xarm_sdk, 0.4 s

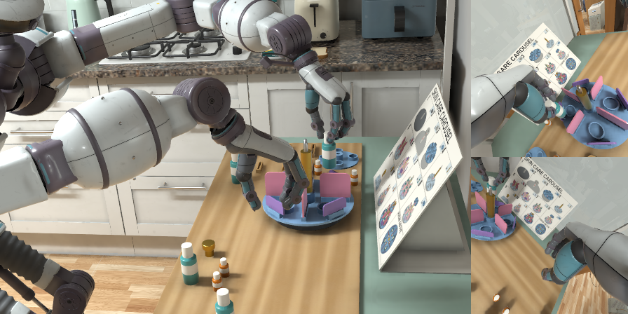R 802 -294 213, -1 0 -100, 95 30 -1, 38, tips 21 29 153, 34 87 155, 9 87 155. L 896 79 186, 0 -1 -100, -86 51 -1, 13, tips 21 -39 153, 34 -72 155, 9 -74 154. Base. Camera 963 -1376 821, -18 89 -42, 98 16 -8
right.set_servo_cartesian([802.0, -293.7, 212.9, -179.4, 0.0, 107.7])
right.set_gripper_position(269)
right.move_thumb(21.5, 28.7, 153.0)
right.move_index(33.8, 86.6, 154.6)
right.move_middle(9.5, 87.0, 154.8)
left.set_servo_cartesian([896.2, 78.7, 186.5, -179.5, -0.3, -120.6])
left.set_gripper_position(95)
left.move_thumb(21.2, -39.2, 153.3)
left.move_index(33.9, -71.6, 155.0)
left.move_middle(9.2, -74.0, 153.9)
base.move(0.0, 0.0, 0.0)

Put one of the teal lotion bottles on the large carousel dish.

right.set_servo_cartesian([802.3, -293.1, 213.1, -179.4, 0.0, 107.7])
right.move_thumb(21.6, 28.5, 153.0)
right.move_index(33.8, 86.4, 154.8)
left.set_servo_cartesian([894.4, 53.7, 154.3, -179.8, -0.5, -120.6])
left.set_gripper_position(4)
left.move_thumb(22.8, -48.9, 150.6)
left.move_index(32.7, -66.5, 153.0)
left.move_middle(8.9, -69.8, 152.3)
base.move(0.1, 0.1, 0.0)
